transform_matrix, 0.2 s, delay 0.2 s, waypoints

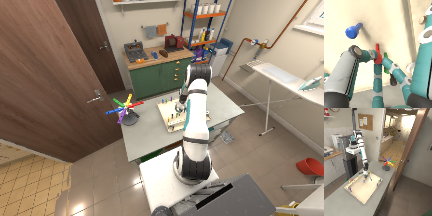R 537 -261 78, 0 0 -100, -17 98 0, 14, tips 0 -15 145, 111 -36 131, 9 12 146, -9 12 145, -109 -35 132. Base. Camera 13 155 933, 58 -24 -78, -39 -92 0
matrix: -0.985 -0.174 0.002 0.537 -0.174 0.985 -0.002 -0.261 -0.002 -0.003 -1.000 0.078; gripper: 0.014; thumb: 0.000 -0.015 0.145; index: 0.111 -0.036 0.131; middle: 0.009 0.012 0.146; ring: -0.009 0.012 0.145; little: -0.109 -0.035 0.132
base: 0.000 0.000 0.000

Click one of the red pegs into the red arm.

matrix: -0.985 -0.174 0.003 0.537 -0.174 0.985 -0.002 -0.261 -0.002 -0.003 -1.000 0.080; gripper: 0.000; thumb: 0.000 -0.005 0.140; index: 0.110 -0.036 0.132; middle: 0.004 0.004 0.141; ring: -0.003 0.005 0.141; little: -0.110 -0.036 0.131
base: 0.000 0.001 0.000
